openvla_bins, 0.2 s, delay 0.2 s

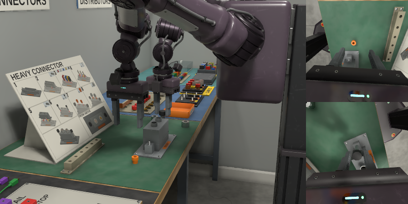R 34 33 1278, 0 96 27, 82 15 -55, 33. L -71 58 1059, 1 97 26, -93 -9 37, 63. Base. Camera 464, 0 -97 -26

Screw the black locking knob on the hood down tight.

128 128 128 127 46 106 78 128 128 128 128 128 128 146 128 128 128
